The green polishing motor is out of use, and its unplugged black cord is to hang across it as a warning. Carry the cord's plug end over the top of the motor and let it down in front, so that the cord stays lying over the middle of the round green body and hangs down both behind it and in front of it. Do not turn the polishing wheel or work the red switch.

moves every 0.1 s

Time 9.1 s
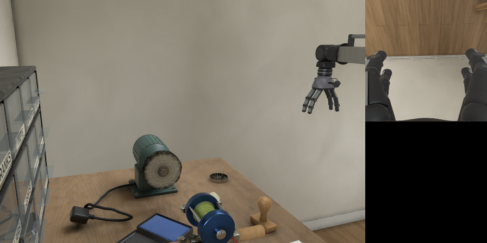C514 R656575596500600500405500469126t518426647i518574647m482574647r482426647e662514572

hold
R493500494501502501500t500506500i500494500m500494500r500506500
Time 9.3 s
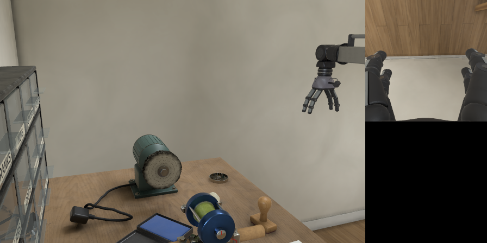C514 R656575596500600500405500469126t518426647i518574647m482574647r482426647e662514572

R482500484503505503500t500512500i500489500m500489500r500511500
R473499476505508505500t500511500i500489500m500489500r500511500
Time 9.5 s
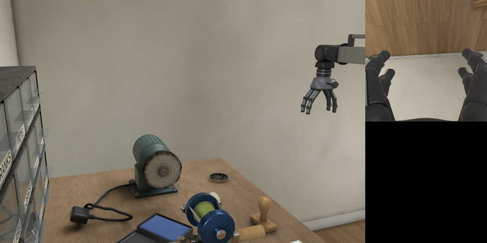C514 R651575592497600503404498473115t518435647i518565647m482565647r482435647e660514568

R469499472505509506500t500509499i500490499m500490499r500511499
R466498470505510507500t500506500i500489500m500489500r500511500
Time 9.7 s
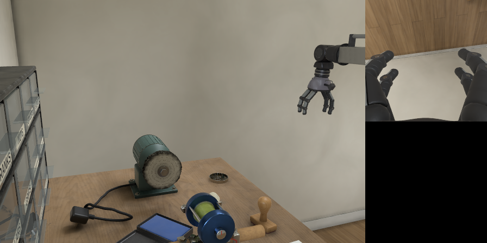C514 R644575587493600507402495480104t518440647i518560647m482560647r482441647e657514560

R463498468506511508500t500505500i500489500m500489500r500511500
R460497465506512509500t500506500i500488500m500488500r500512500
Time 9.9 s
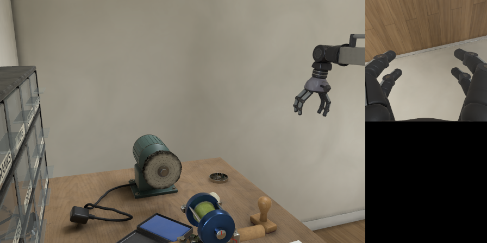C514 R636575580489599512401490487094t518443647i518553647m482553647r482447647e653514552

R457496463505513509500t500507500i500489500m500489500r500511500
R456495462505513510500t500508500i500489500m500489500r500511500
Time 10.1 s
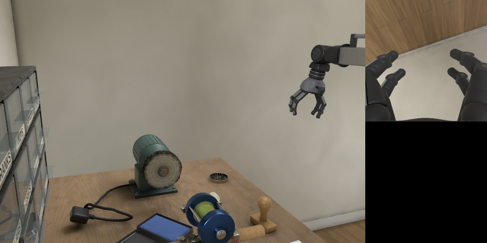C514 R627574572484597517401484497083t518448647i518546647m482546647r482454647e648514541

R457494462505512510500t500508500i500490500m500490500r500510500
R458494462504511511500t500508500i500495500m500495500r500505500
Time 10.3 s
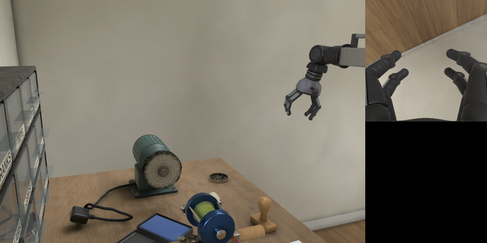C514 R618572565478595522403477504072t518453647i518540647m482540647r482460647e643514531

R458493464503511511500t500509500i500495500m500495500r500504500
R457493463502511512500t500509500
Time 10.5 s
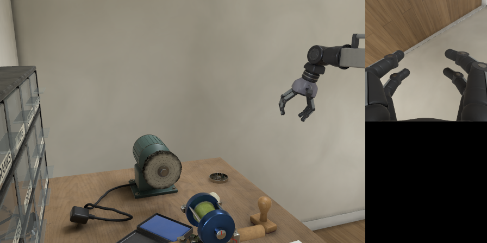C514 R609571557473593526406469511065t518458647i518538647m482538647r482461647e638514521

R457492462501511512500t500503500i500489499m500489499r500511499
R458491463501511512500t500515497i500473493m500473493r500527493
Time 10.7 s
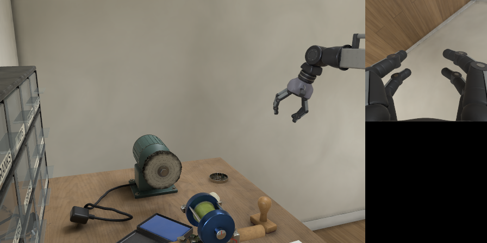C514 R600569549467590529410461519056t518461647i518533646m482533646r482467646e634514512

R458491464500510512500t500504499i500496499m500496499r500504499
R458491464499510512500t500500501i500509501m500509501r500492501
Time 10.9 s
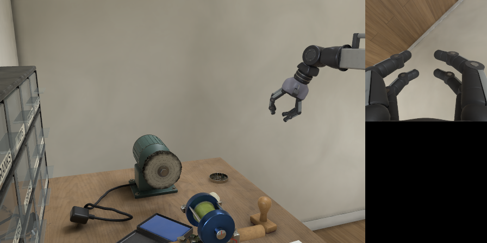C514 R591567542462587532415454525039t518468645i518523644m482523644r482476644e629514504

R457491463499509513500t500494501r500484503
R457490463498509514500
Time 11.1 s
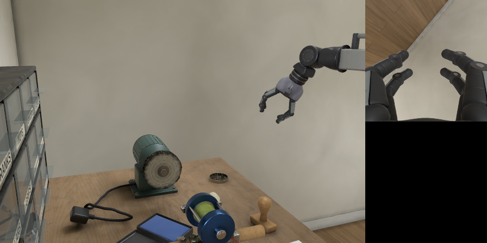C514 R581565534457583534421446531056t518464647i518535646m482535646r482465646e624514496

R458490464497508513500t500499500
R458489464496508513500
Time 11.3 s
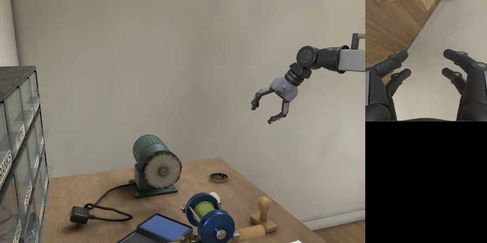C514 R575564529452581535427442536058t518463646i518537646m482537646r482464646e620514488

R458489464495507513500
R459489465493507514500
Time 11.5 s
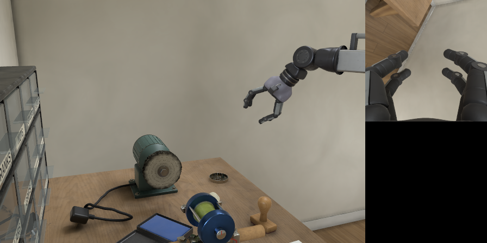C514 R566561521447577535435436541058t518463647i518537646m482537646r482463646e615514481

R458489464492506514500
R457488464492505514500
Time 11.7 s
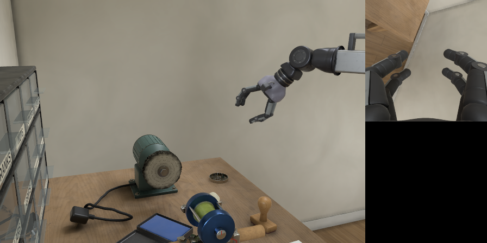C514 R557559514441573534444433548058t518463647i518537646m482537646r482463646e611514476

R457488464492505513500
R458488465490505513500
